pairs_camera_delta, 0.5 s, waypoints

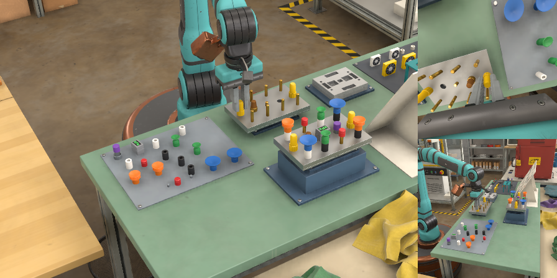R 80 -87 1774, 6 80 60, -90 30 -32, 15. Camera 1068, -6 -80 -60

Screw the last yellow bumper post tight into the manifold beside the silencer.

position x=+0 y=+1 z=+1 rotation rx=-0.2 ry=-10.2 rz=-7.7 grip=+15
